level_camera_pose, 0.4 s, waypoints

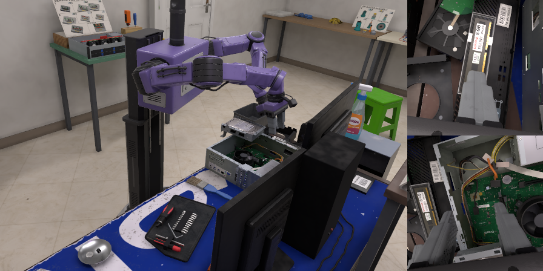R 337 598 1165, 20 98 -3, -71 12 -70, 49. L 380 676 1332, 48 80 -36, -72 12 -69, 0. Base. Camera 1532, 3 49 87, 100 -7 0
R584649541520598497429512430049 L595669583548580464428512431000 B500500500

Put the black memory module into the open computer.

R602662554520598502429516431049 L596682583549579463428513432000
